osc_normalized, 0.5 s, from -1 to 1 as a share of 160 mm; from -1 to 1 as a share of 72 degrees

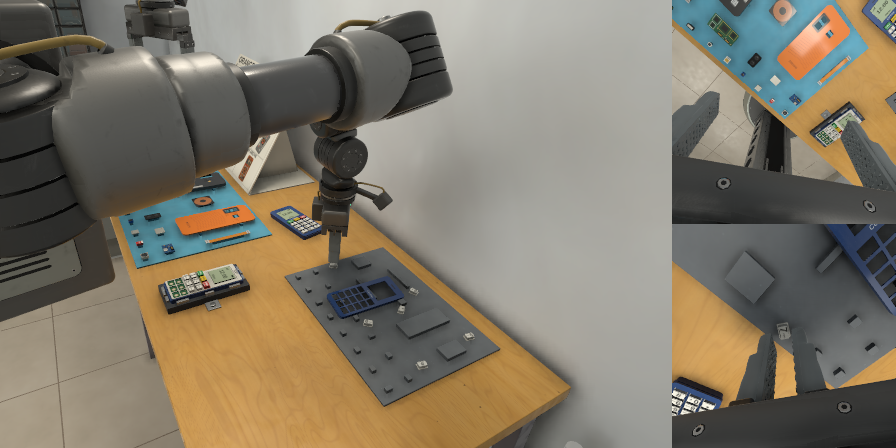R 542 -65 888, 0 0 -100, -70 -71 0, 16. L 381 264 1173, 0 0 -100, 39 -92 0, 110. Base. Camera 48 -606 1384, 58 64 -51, 76 -65 5

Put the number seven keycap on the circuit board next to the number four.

[0.000, 0.001, -0.116, 0.000, 0.000, -0.028, 0.71, 0.000, 0.000, 0.000, 0.000, 0.000, 0.000, -1.00, 0.000, 0.000, 0.000]
